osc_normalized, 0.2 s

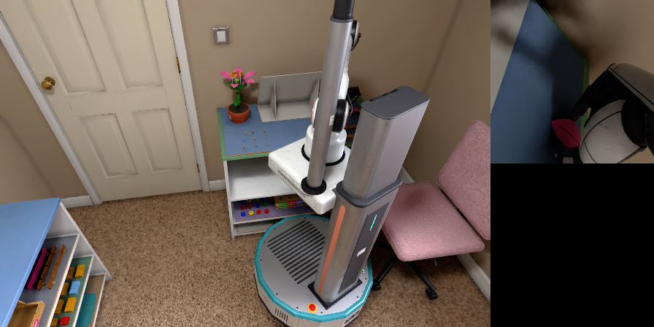R 428 -603 784, -39 -33 -86, 65 -76 0, 23, tips 22 36 177, 21 98 178, 9 62 105, -14 57 94, -31 55 84. Base. Camera -574 730 1766, 64 -37 -67, -53 -85 -4

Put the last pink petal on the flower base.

[0.000, 0.000, 0.000, 0.000, 0.000, 0.000, 0.71, 0.000, -0.007, -0.005, 0.000, 0.000, 0.000, 0.004, 0.001, -0.014, 0.005, 0.003, -0.010, 0.002, 0.003, -0.006, 0.000, 0.000, 0.000]
